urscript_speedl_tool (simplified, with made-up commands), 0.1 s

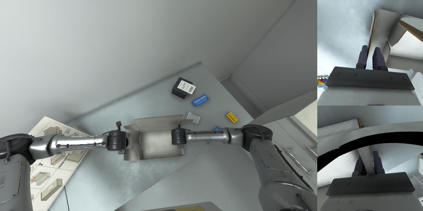R 135 760 94, 20 98 2, 97 -21 10, 19. L -181 679 60, -4 100 0, 99 4 10, 18. Base. Head -6 66. Camera 789, 0 91 41, 100 0 0

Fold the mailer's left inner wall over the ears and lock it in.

right: speedl(in_tool([0.000, 0.000, 0.000, 0.00, 0.00, 0.00]), a=5)
right: rq_move(223)
left: speedl(in_tool([-0.002, 0.003, -0.007, -0.05, -0.01, 0.00]), a=5)
left: rq_move(207)
set_base([0.000, 0.000, 0.00])
set_head([0.00, 0.00])
